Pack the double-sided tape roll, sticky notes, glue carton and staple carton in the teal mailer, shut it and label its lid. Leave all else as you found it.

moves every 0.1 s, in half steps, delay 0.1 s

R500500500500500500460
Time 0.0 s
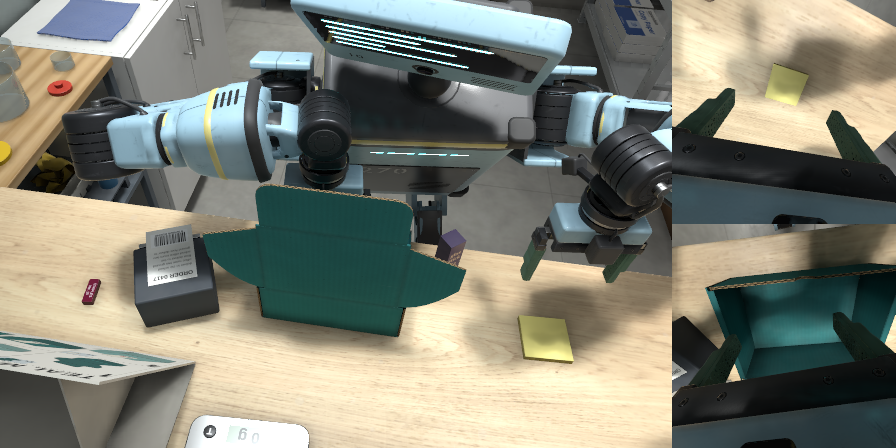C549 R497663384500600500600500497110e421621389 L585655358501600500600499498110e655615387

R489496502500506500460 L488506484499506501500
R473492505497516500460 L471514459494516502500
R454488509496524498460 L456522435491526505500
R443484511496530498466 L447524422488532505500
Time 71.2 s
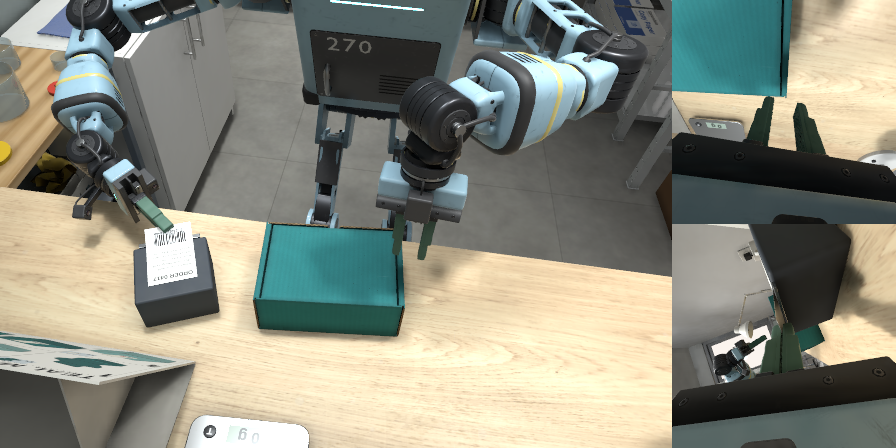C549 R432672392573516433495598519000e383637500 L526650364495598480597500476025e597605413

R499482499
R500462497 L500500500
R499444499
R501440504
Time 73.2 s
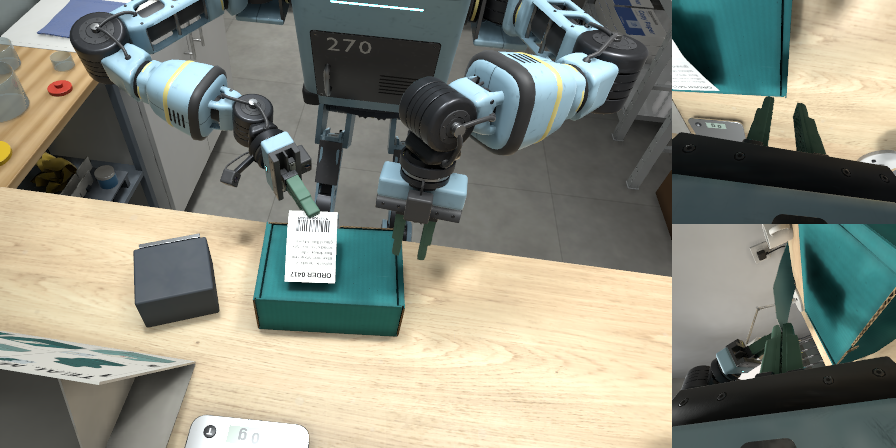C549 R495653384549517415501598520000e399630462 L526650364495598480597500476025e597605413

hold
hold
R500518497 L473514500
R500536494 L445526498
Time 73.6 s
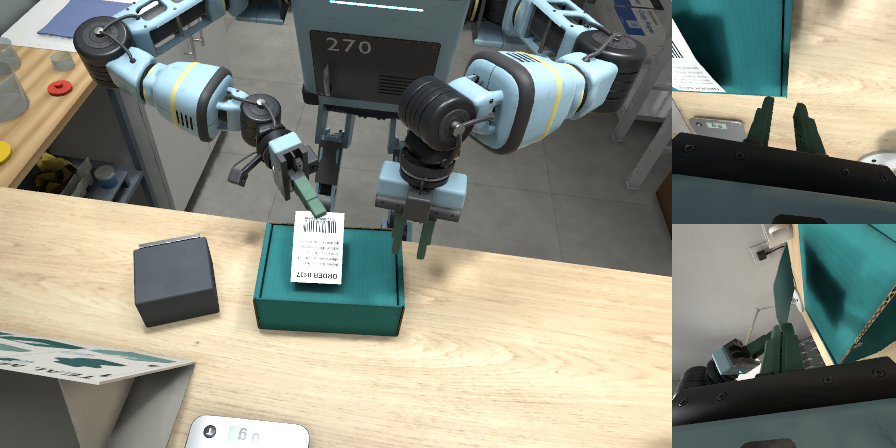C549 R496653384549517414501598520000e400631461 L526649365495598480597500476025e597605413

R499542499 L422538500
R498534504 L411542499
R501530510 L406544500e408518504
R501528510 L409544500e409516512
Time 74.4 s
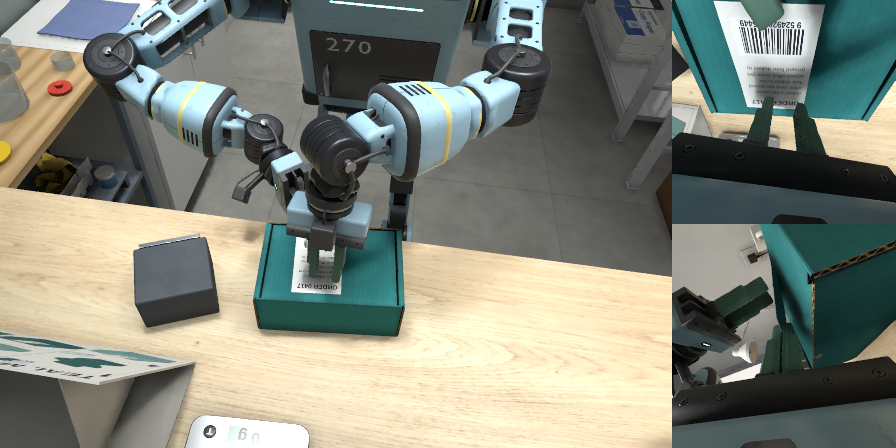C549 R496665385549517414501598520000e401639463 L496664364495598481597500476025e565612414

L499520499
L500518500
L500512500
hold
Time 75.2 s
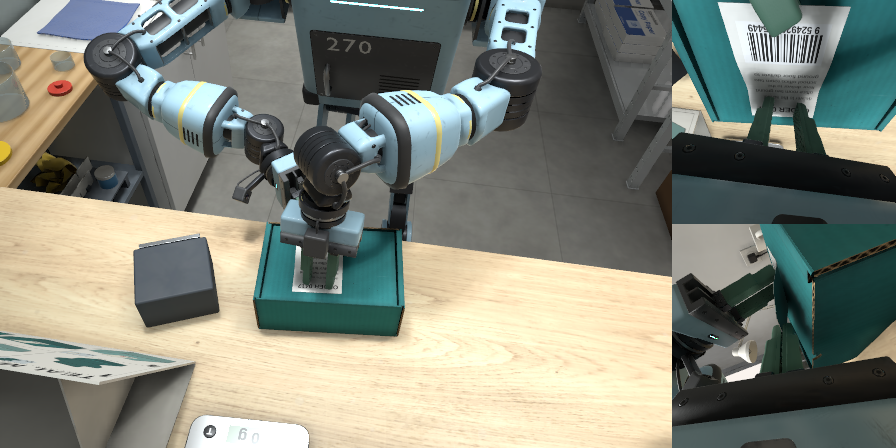C549 R497665385549517414501598520000e401639463 L494668364495598480597500476025e564615414

R499498517
R501498534
R501500547e489500515
R503500551e488500516
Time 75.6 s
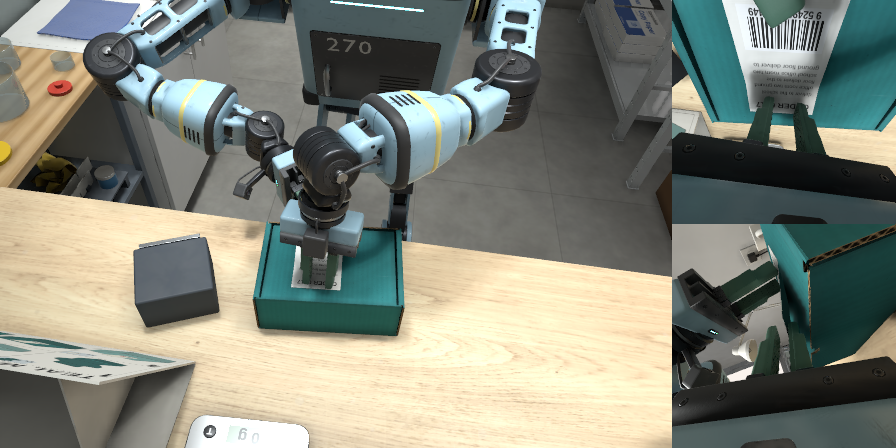C549 R497664388549517414501598520012e400640464 L494668365495598481597500476025e564615414

R504498547e489502515
R500504540
R503522521
R508542506
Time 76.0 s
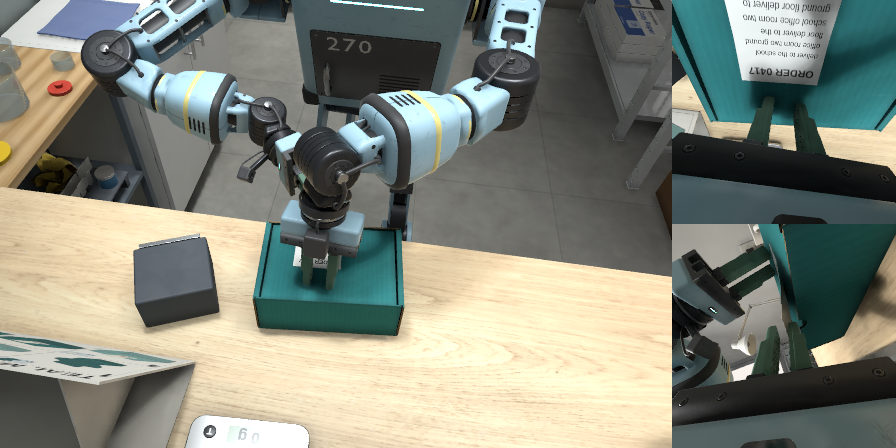C549 R497664398549517414501598520012e398640467 L494669365495598480597500476025e564615415

R511546498
R510548496
R508528491
R500516484 L501502501
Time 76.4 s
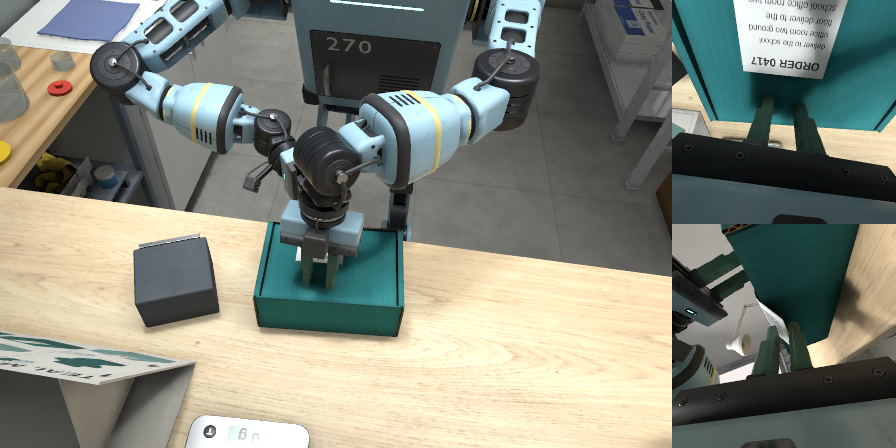C549 R499673399549517414501598520014e400647468 L494668365495598480597500476025e564615415

R500504484 L500504516
L501504531
L502504541
L502504544
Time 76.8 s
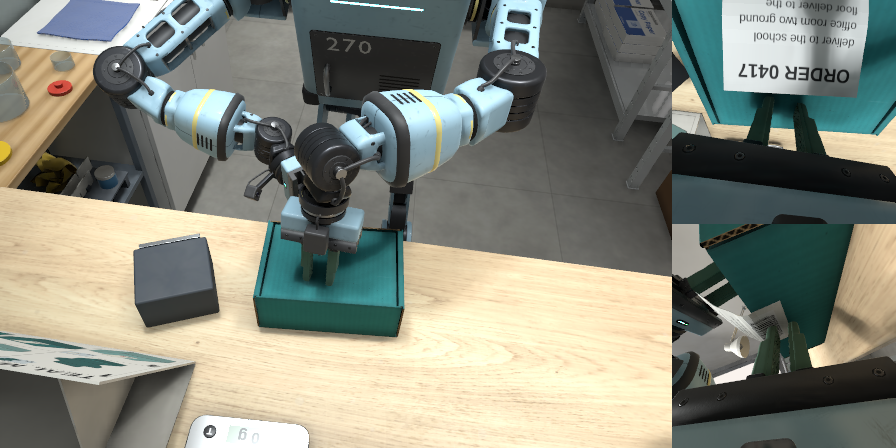C549 R499675396549517415501598520012e401648467 L494669367495598480597500476025e566615414

L502504544
L500504543e521494497
L500504543
L500504543
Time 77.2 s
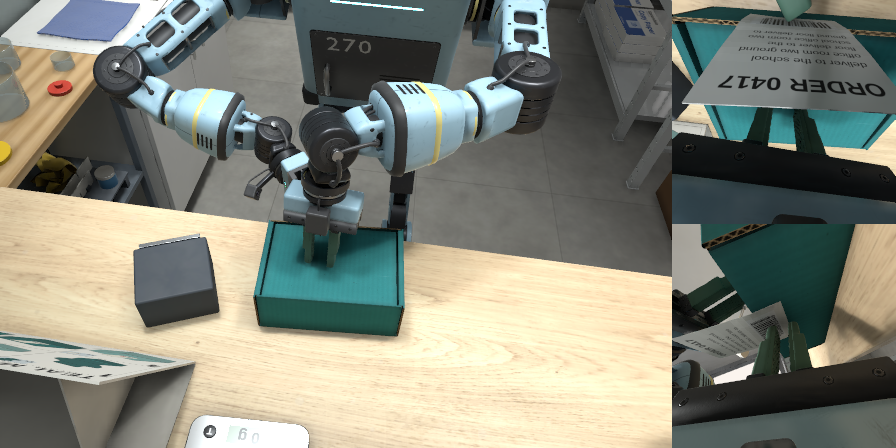C549 R499675397549517414501598520012e401648467 L495669376495598480597500476025e571614413

L502504541
L502504536
L501504523
hold
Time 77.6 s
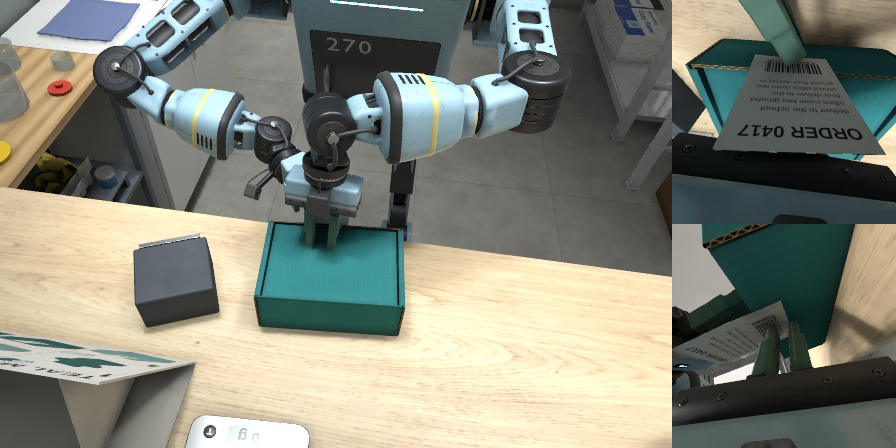C549 R499675397549517414501598520012e401648467 L495669385495598479597500476025e574614412

hold
R499500499 L500502500
L499500499
R500500497 L499494490
R499500496e500494494 L500486479
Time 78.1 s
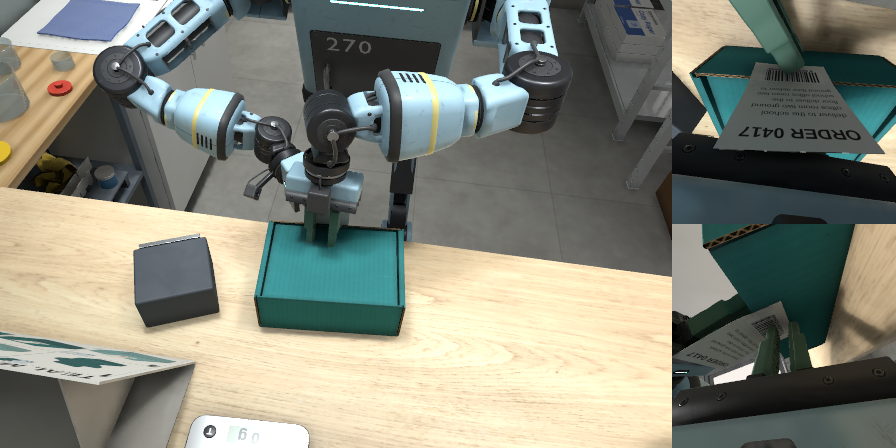C549 R499675397549517415501598520012e401648467 L495669386495598480597500476025e574614412

Re500494494 L500478473497504503500
L504474475495506507500
L510464472492512509500
L514460471491518511500
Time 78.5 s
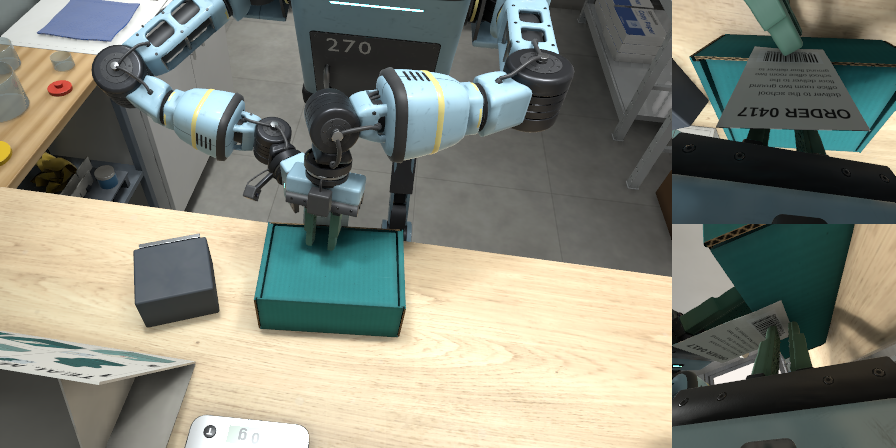C549 R499675396549517414501598520012e401647466 L495666382494598479597501474025e575613412

L514462474491516511500e541484498
L513470478494512511500e534488499
L506484489495508507500
L502496496
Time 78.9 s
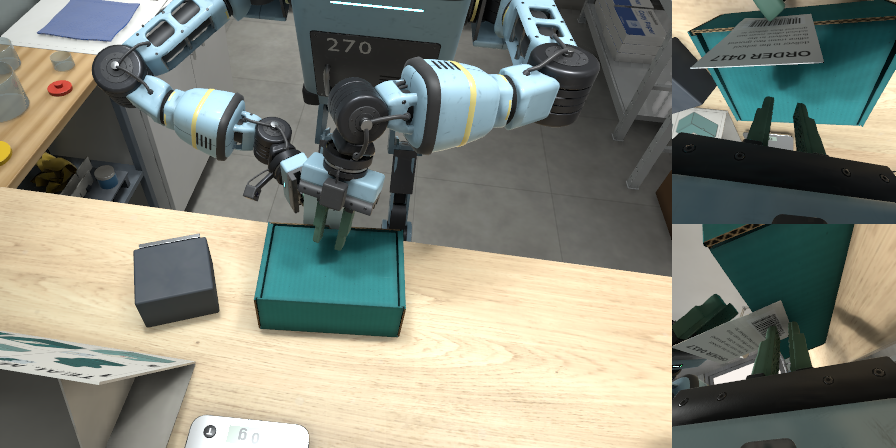C549 R499675396549517414501598520012e401647467 L498658376484595475593506464025e582610412

hold
hold
L508494503495508507511
L517490504491518514500
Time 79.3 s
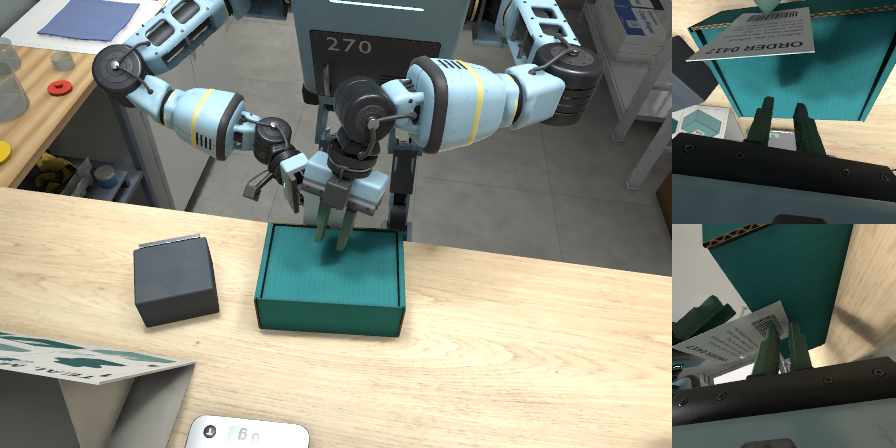C549 R499675396549517414501598520012e401647467 L498657375481595474592508461025e583610412

R503500500 L525486504488524516500
L525484507486526518500
L525484507485528519500
L526484509485530522500
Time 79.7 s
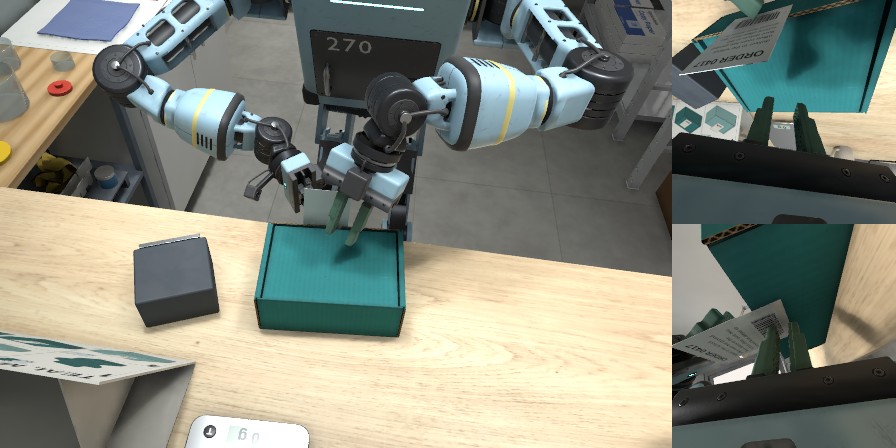C549 R499675396549517415501598520012e401647466 L503654376466589470583514446025e597612412

L526484509485530522500
L525484510485528522500
L521486511486528520500e563518519
L518488514485528519500
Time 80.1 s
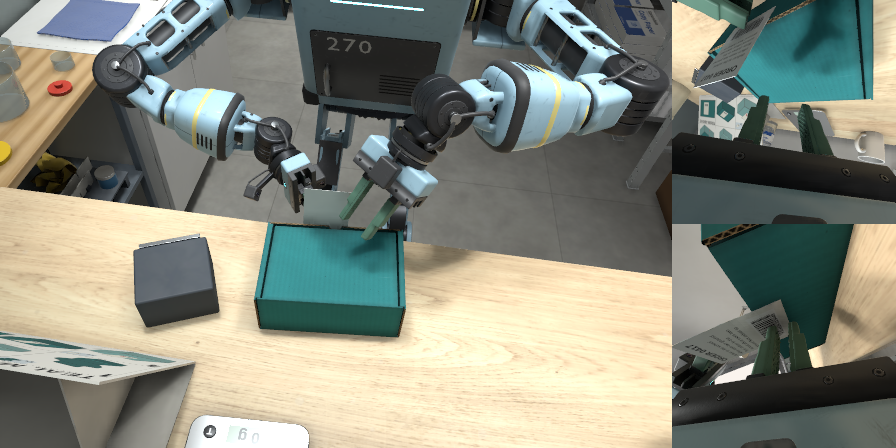C549 R499675396549517414501598520012e401647467 L507651378448580470569518430036e612617415

L515490514485528519500
L512492516485528522500
L510496518485528522500
L509496519485530522500
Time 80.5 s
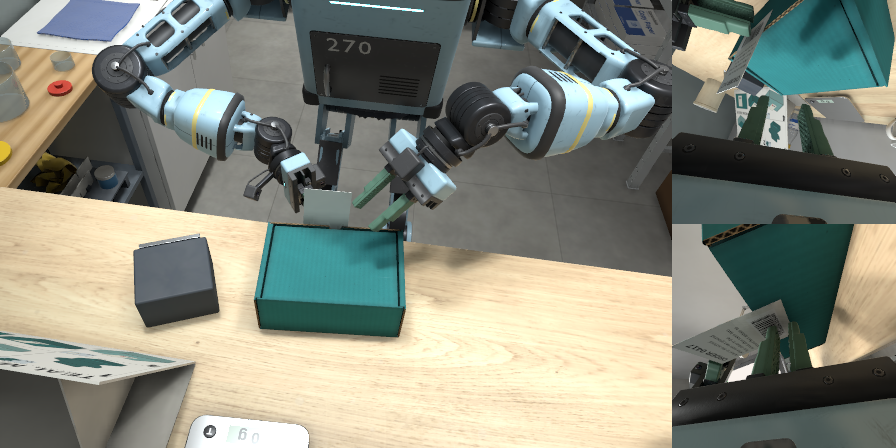C549 R499675396549517414501598520012e401647466 L511648382429566475547518414036e624622420

L504498520486530520500
L501500523485528519500
L499502523483528520500
L500504524485530522500
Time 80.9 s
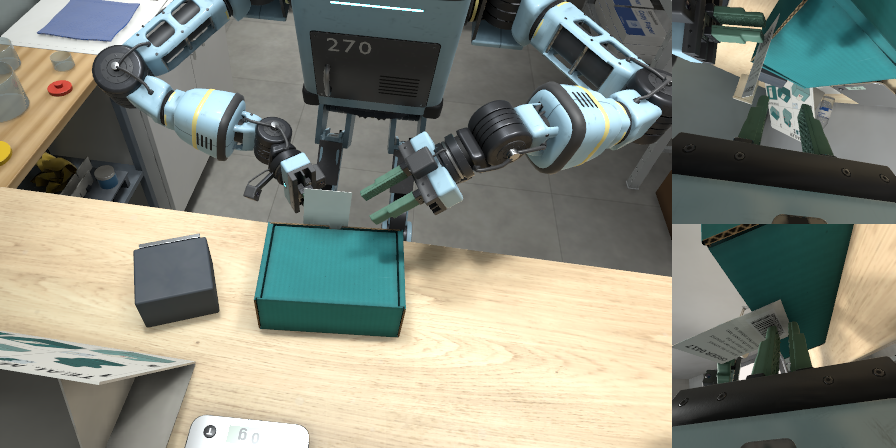C549 R499675396549517414501598520012e401647466 L513648386416552485526513404036e630629425

L500504524486530520500
L500502524485528519500
L499502523486524518500
L499502517489518515500
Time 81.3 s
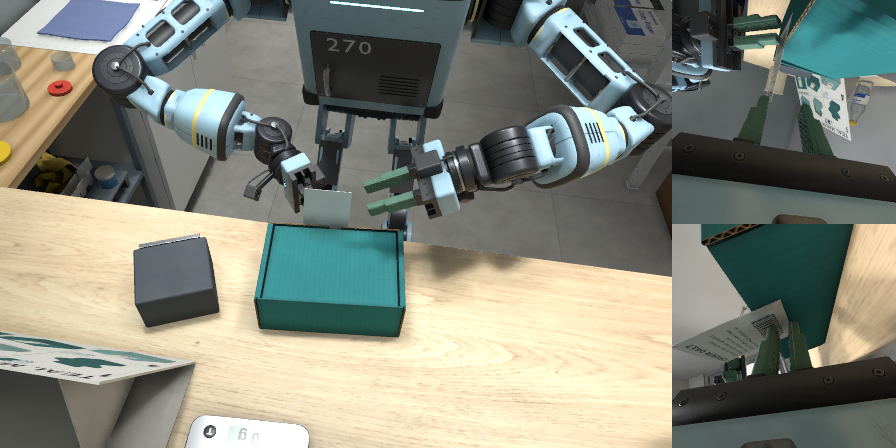C549 R499675396549517414501598520012e401647466 L513648390408539497506506400036e632639428

L499502508494510508500
hold
hold
hold
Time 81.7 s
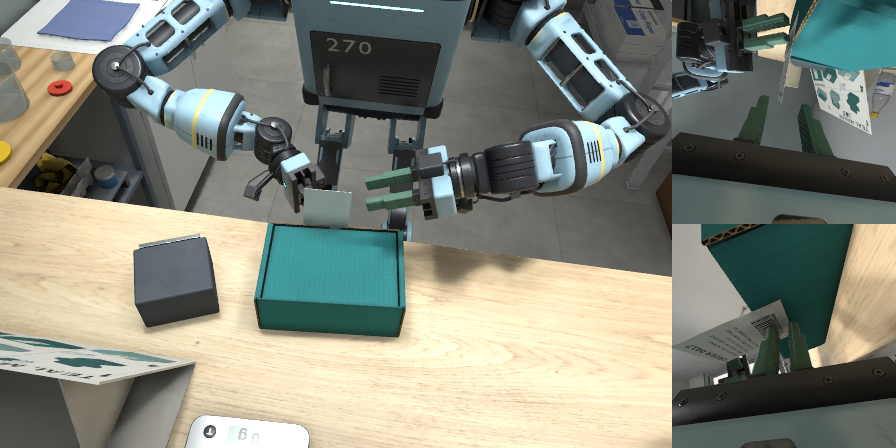C549 R499675396549517414501598520012e401647466 L513648393405531505495499400036e631644430

L487504503500502500484
L474508504
L467512502
L467510502e478496487
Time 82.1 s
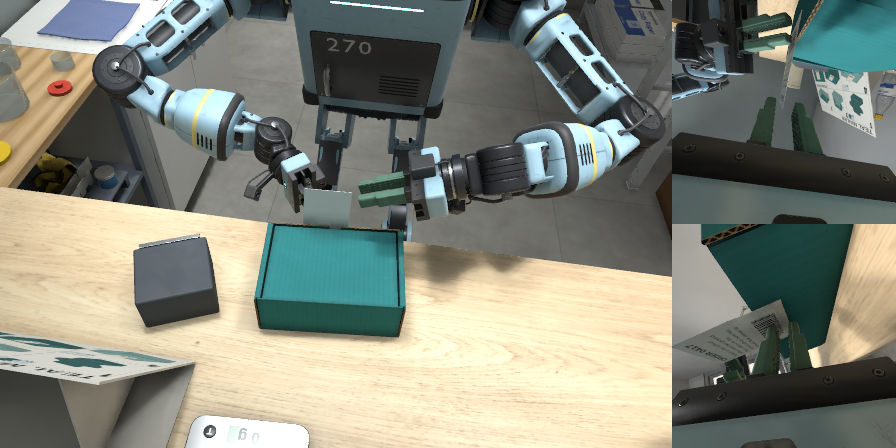C549 R499675396549517414501598520012e401647466 L510649394405531506494499400021e629644429

L469508504
L473508503
L483508502
hold
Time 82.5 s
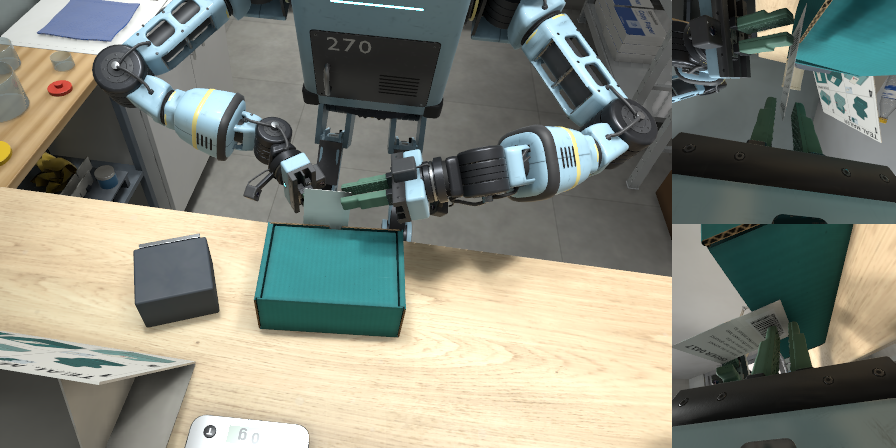C549 R499675396549517414501598520012e401647467 L503651394405530506494499400020e625644426

hold
L501500501500500500480
hold
hold
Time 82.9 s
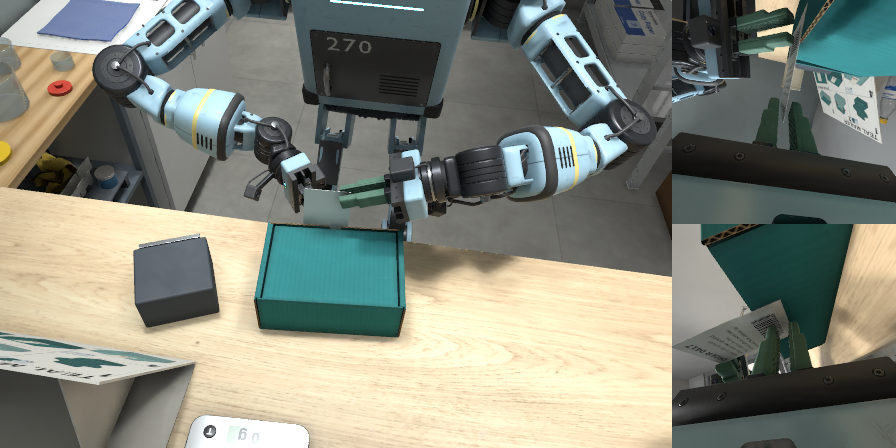C549 R499675396549517414501598520012e401647467 L503651395405531506494499400006e624645426

hold
hold
hold
R498500513
R497500524
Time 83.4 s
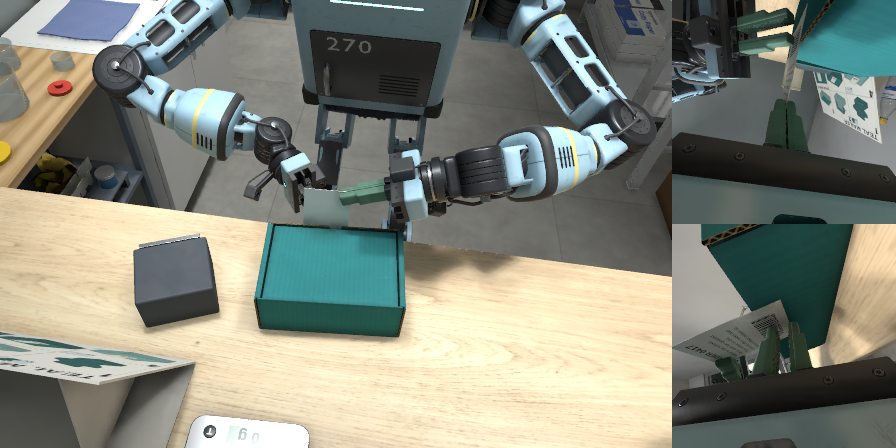C549 R499675396549517414501598520012e401647467 L503651395405531506494499400000e624645426

R497500530 L501498507494500500500
R498500525 L501494513492500499500
R499500514 L501484513493500501500
R500500506 L501476510
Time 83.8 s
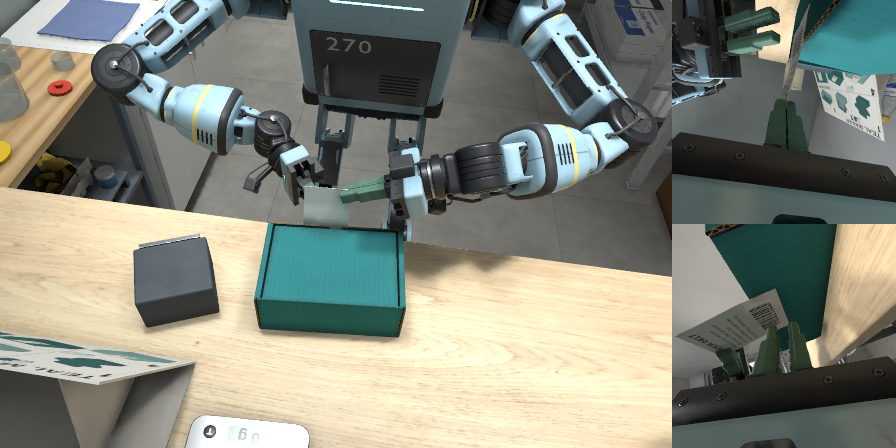C549 R499675401549517414501598520012e400648469 L503651396405531505494496400000e625644426

L501466504501500499500
L501462501504500499500
L499462501506500500500
L499466501506500500500
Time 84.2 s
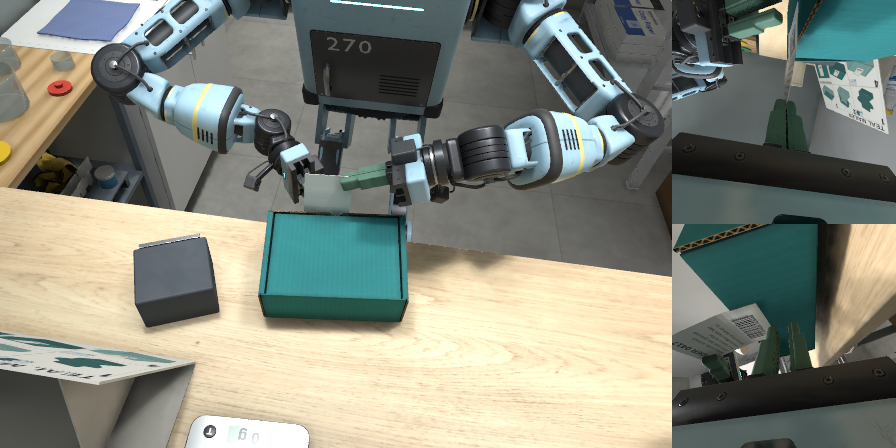C549 R498675402549517414501598520012e400648470 L503645397405531505494496400000e626641425

L500478500506500500500
hold
hold
hold
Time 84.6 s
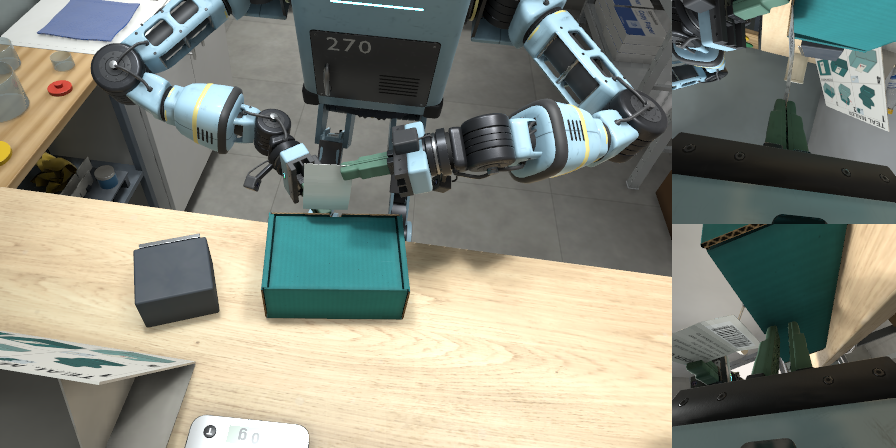C549 R498675402549517414501598520012e400648470 L503640397405531506494500400000e625639424

hold
hold
L499500493510498499500
L500500484521498500500
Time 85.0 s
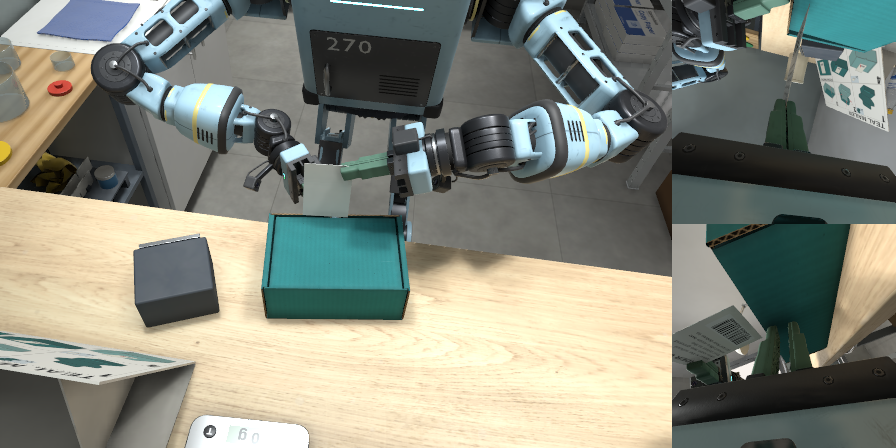C549 R498675402549517414501598520012e400648470 L503640397405531506494500400000e625639424

L499500477528498499500e486498491
L497504476534498499500e484496491
L497502476536496498500e481498490
L499502474537496497500e482500492
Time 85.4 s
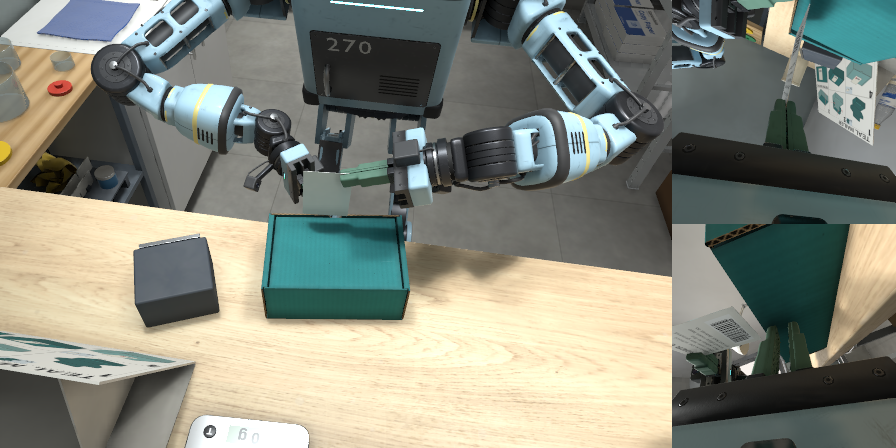C549 R499675402549517414501598520012e400648470 L502640393405530510496520402000e623639423

R500502500 L499506474537498497500
R500498500500500500488 L499506474537498499500
R498490507 L500508476537496499500
R496482514503500503500 L499510477536498498500
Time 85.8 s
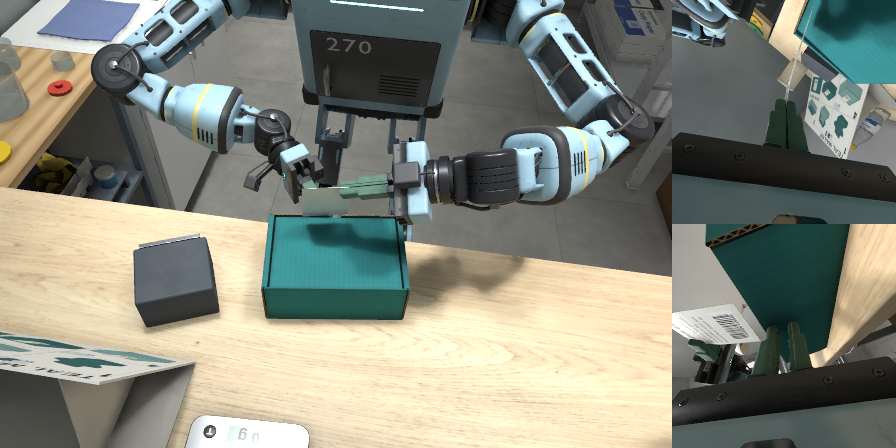C549 R499675402549517414501598520007e400648470 L502641388406528517498546411000e618639421

R498474513507498507500 L499512477536498498500
R501468507509498510500 L499516477536498498500
R501466501509498513500 L499518477536498498500
R501466501510498515500e500440473 L500518479537500499500e475504493
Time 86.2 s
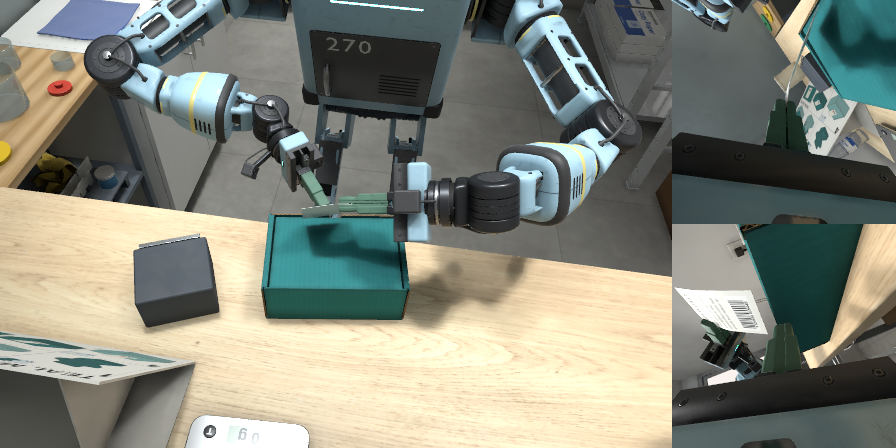C549 R498669404548523416496597524000e398642468 L502644383406525522500568427000e613641420

R503468500513498515500 L500518479537500499500
R504470496513496515500 L500518479536498498500
R505476490513496515500 L498516480530498498500
R504482486512498513500 L500510484523498499500
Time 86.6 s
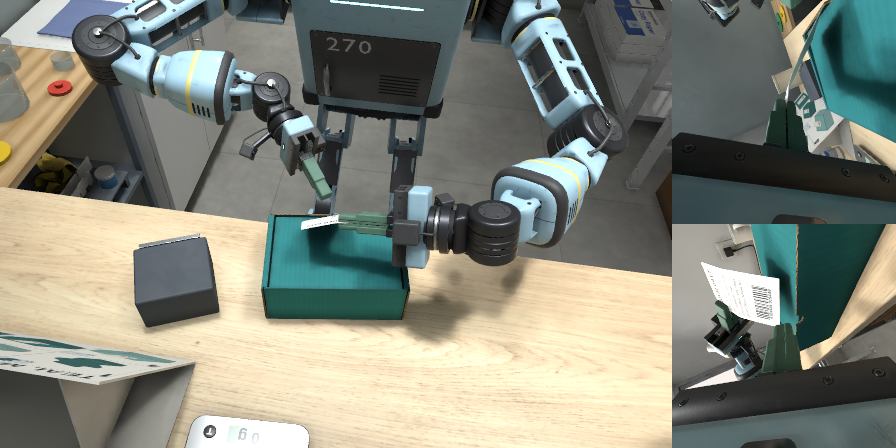C549 R498663404547535419485594532000e398630463 L502647378406519528502585448000e608643418

R502490490 L499506493513500499500
R502496496
hold
hold
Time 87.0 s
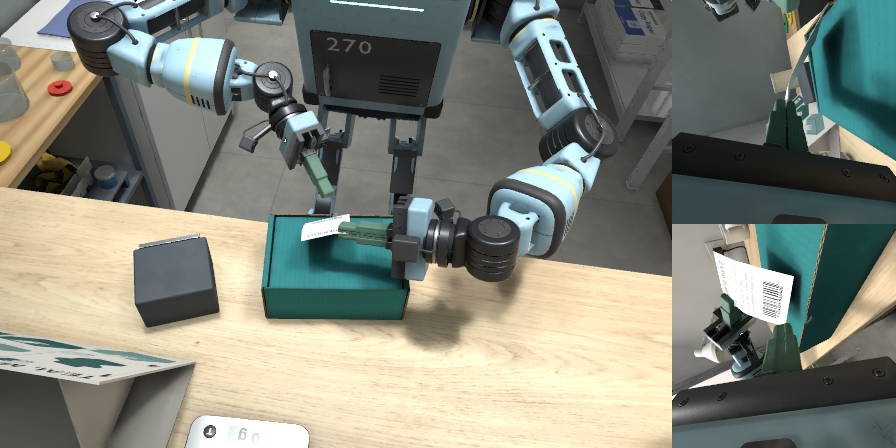C549 R499660402545542422479591537000e400623460 L502649376406516530502591458000e605643418

R504502483 L500506500
R506506465 L499512501
R506512455 L497518503
R504516456 L497516503
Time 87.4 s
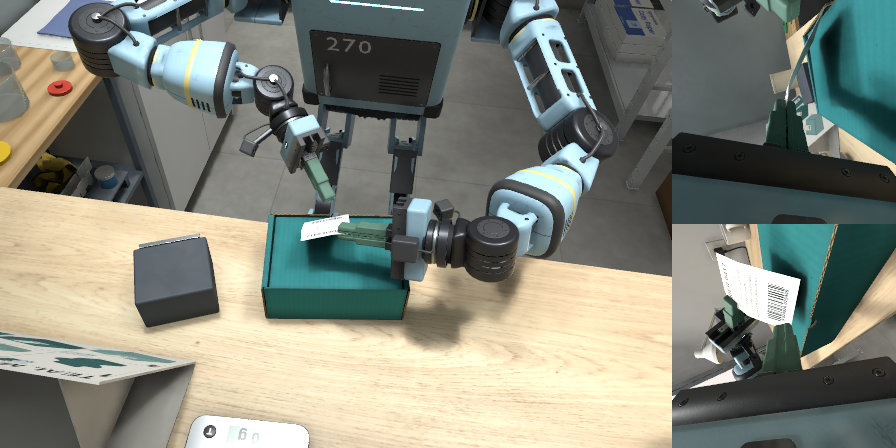C549 R500661399545542421479591537000e401624458 L501650376406517530502590457000e605644418

R501522467 L499512501
R500524479 L500508503
R501524489 L499506508
R499520493 L499502511
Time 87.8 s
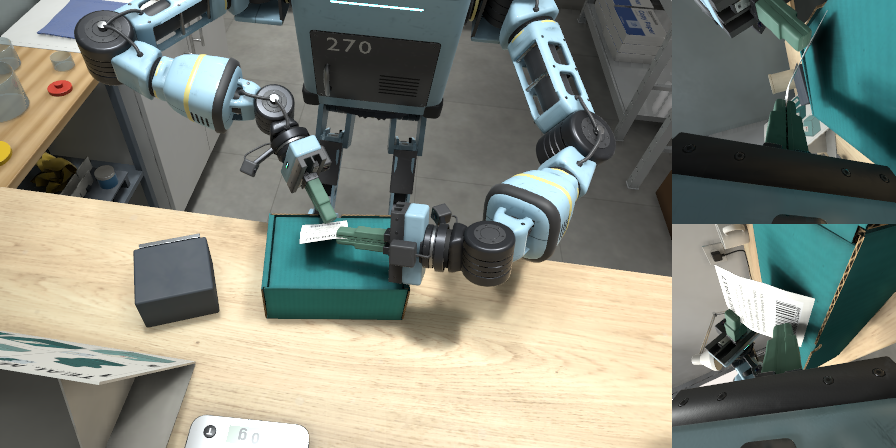C549 R500665391545542421479591537000e403626456 L501653376406516530502590457000e604645419

R499520496 L499498508
R499520499501500501500 L500496503
hold
R499518501
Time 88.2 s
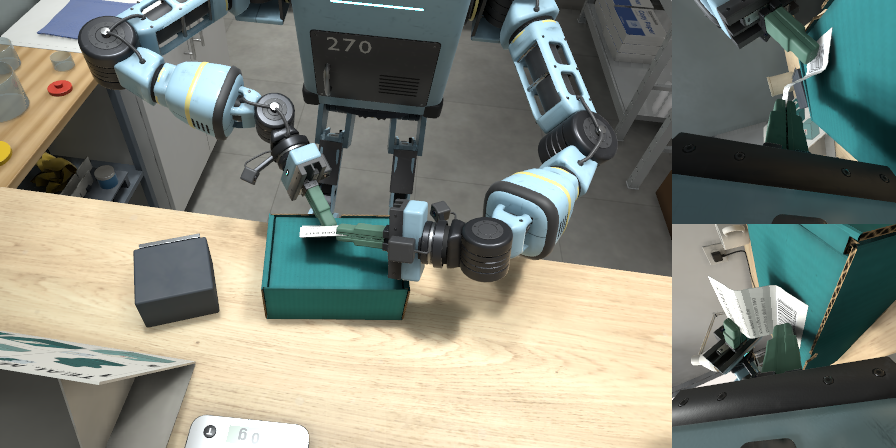C549 R500667390545541421479591535000e404628456 L501654379406517530503590457000e606646419

hold
hold
R499514501 L499498499486498502500
R499512501 L497504497473498503514
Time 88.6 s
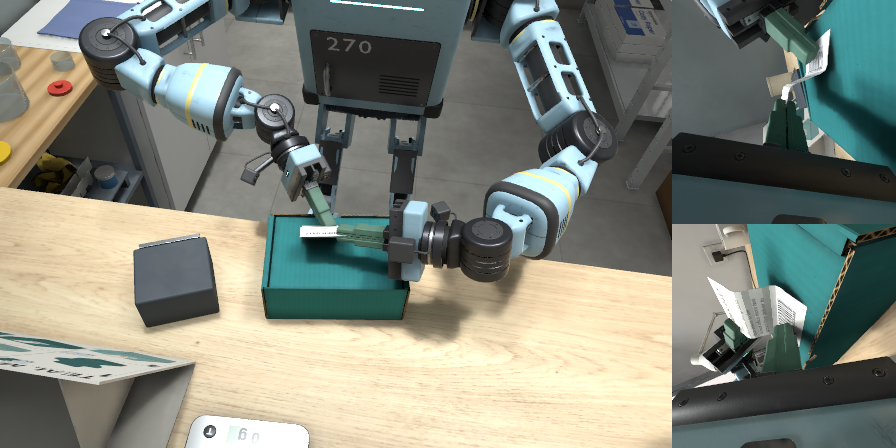C549 R500667390545540421479592535000e404629457 L501654379406518530503590457000e606646419

L497502497479500503500
hold
hold
hold
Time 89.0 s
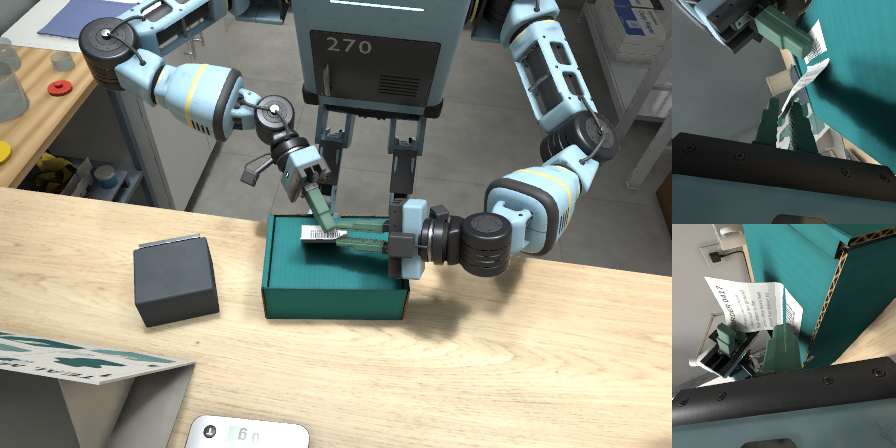C549 R500668390545541421479591536000e404629456 L501654378406521527502583445014e607646419

hold
R500508500
hold
hold
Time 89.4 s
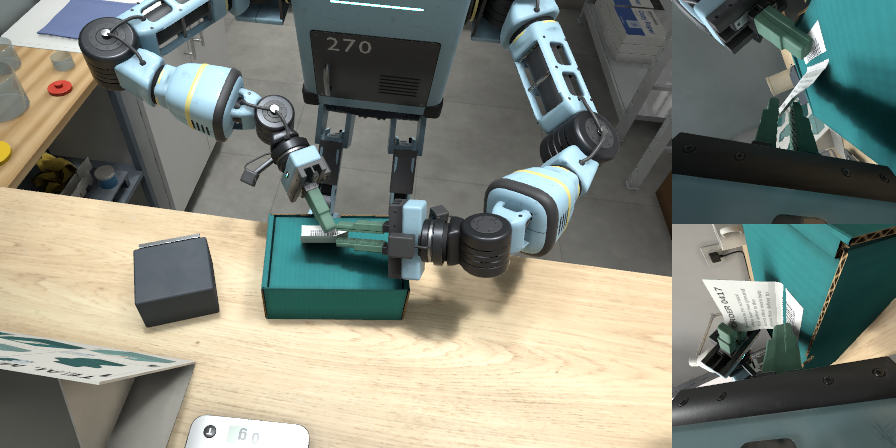C549 R500668390545541421479591536000e404629456 L501655378406520527502584445014e607646420

hold
hold
hold
hold
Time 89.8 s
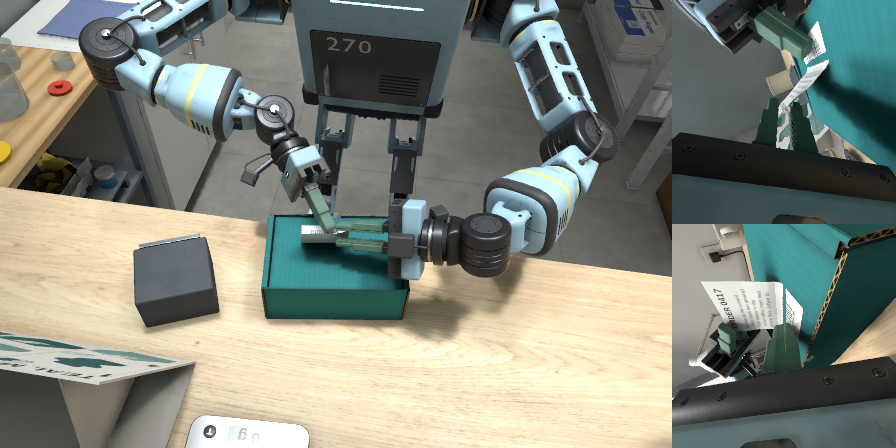C549 R500668390545541421479591536000e404629456 L501655378406521527502584445014e607646420

L502496490
L503490479
L505488472500498497500
L506490471499498493500
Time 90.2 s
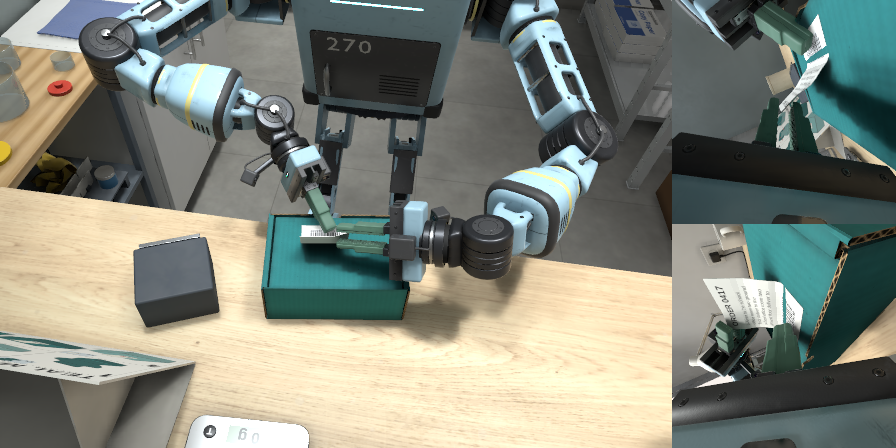C549 R500668390545541421479591536000e404629456 L501654377406521527502584445014e605646419

L508490466497496484500
L506490465493494477514
L502492472492492470500
L497500484494490466500
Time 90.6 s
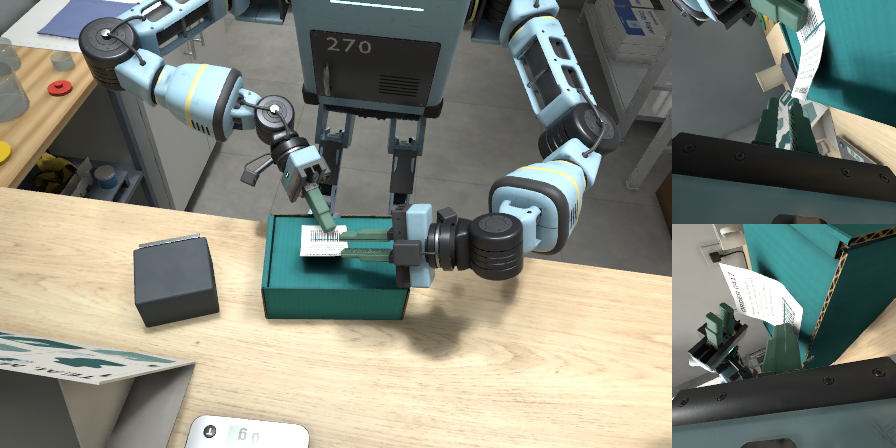C549 R500668390545541421479591536000e404629456 L502652371407529525510582444014e603639416

L493504495492490464500
L491508502491490465500e499444490
L491508505491492465500
L491506505492492464500
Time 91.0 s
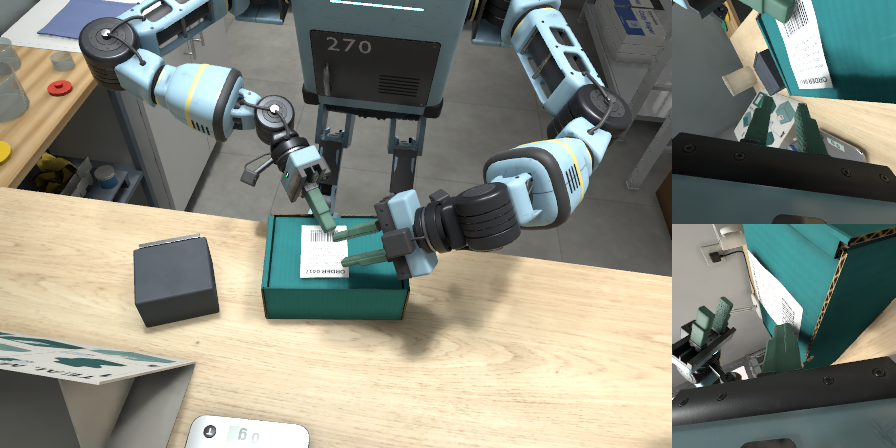C549 R500668390545541421479591536000e404629456 L501652368418555515537571440028e603628414

L490508506491490463500
L491506505491490463500
L491506505492492464500
L491506505492492464500
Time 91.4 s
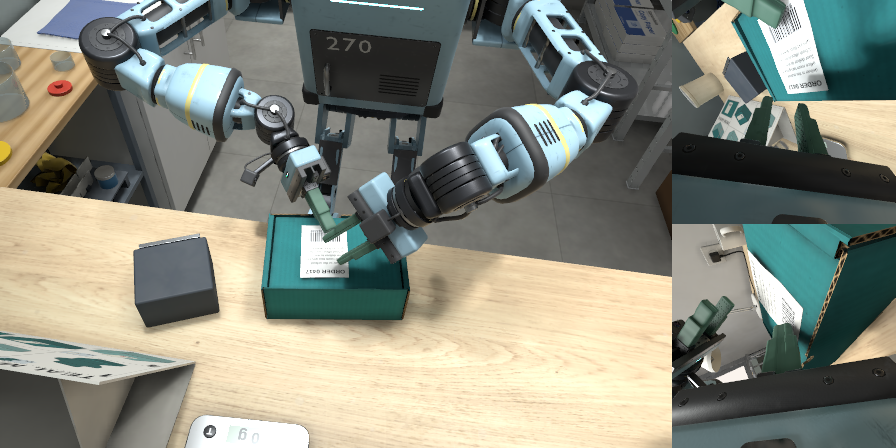C549 R500668390545541421479591536000e404629456 L499654370433574507556556439028e598617412

L493504507492490464500e456446499
Re502494496 L493504507492490464500
L493504507492490464500
L493502507491492463500
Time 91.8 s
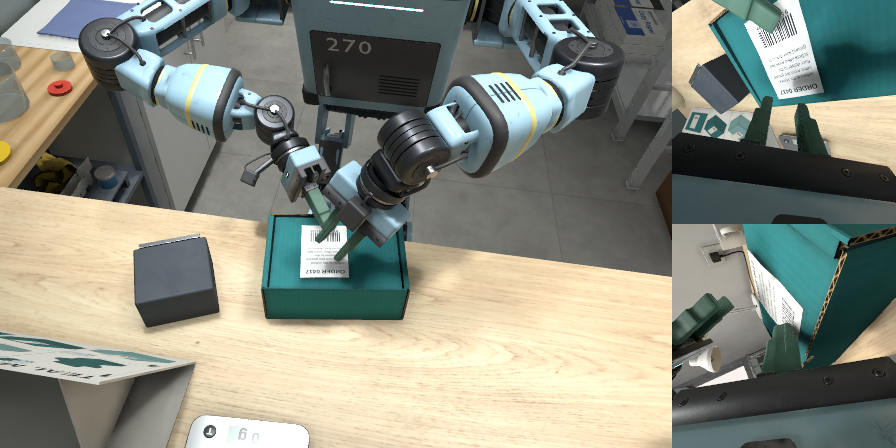C549 R500668390545541421479591536000e404629456 L498655371457590497574533441028e589606412

L493504507491492463500
L493502507491492465500
L494502505493492471500
L497502505496494477500
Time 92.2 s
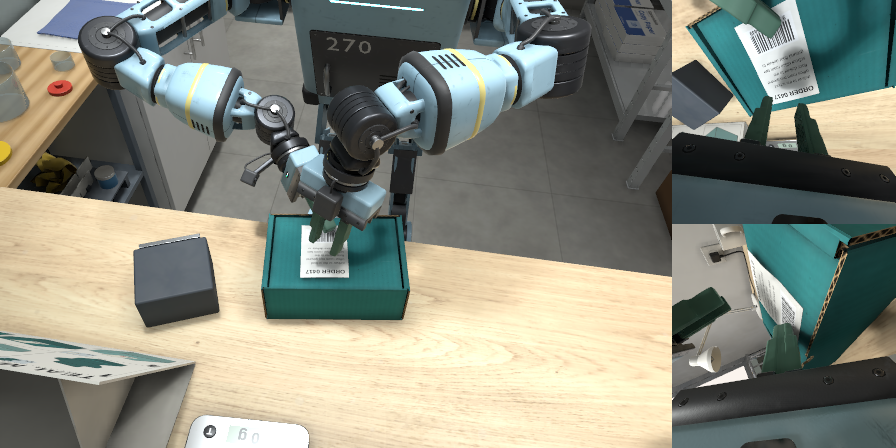C549 R500668390545541421479591536000e404628456 L496656373483598488583508445028e575599414

L499500501497496487500
hold
hold
hold
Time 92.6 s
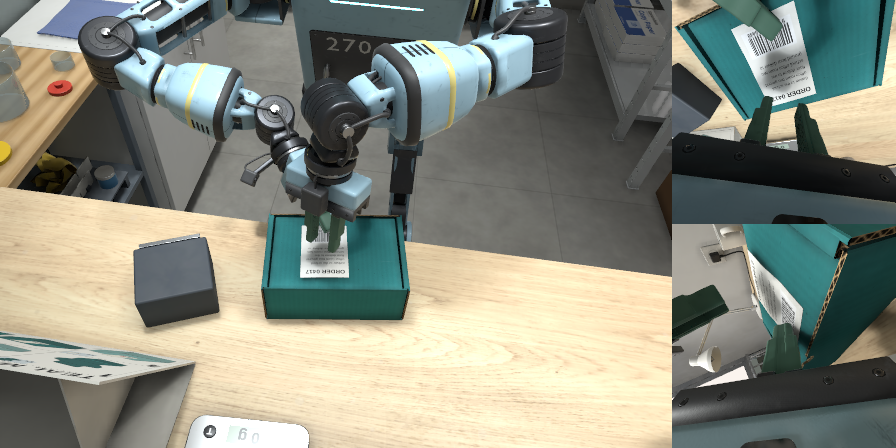C549 R500668390545541421479591536000e404628456 L496656374494599485585497447028e569598415

hold
L501518513
L501536526
L502544530e512506495
L501542528
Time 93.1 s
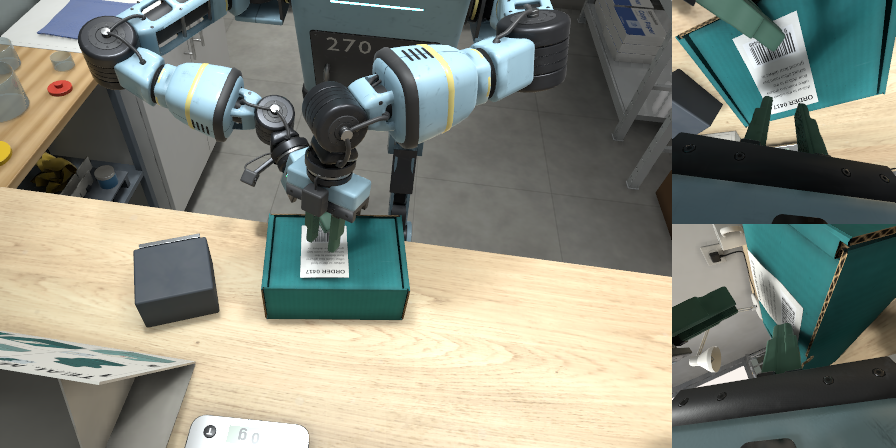C549 R500668390545541421479591536000e404628456 L496659376494599485585497447028e571599415

L500534521
L499528511
L501524504
L501522501
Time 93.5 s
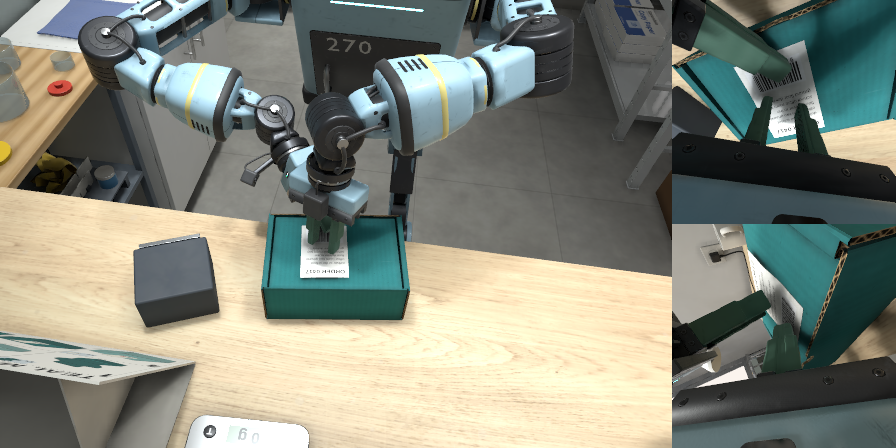C549 R500668390545541421479591536000e404628456 L496666381494599485585497447028e572600414

L500512500
L499506499
L501504489
L500504479
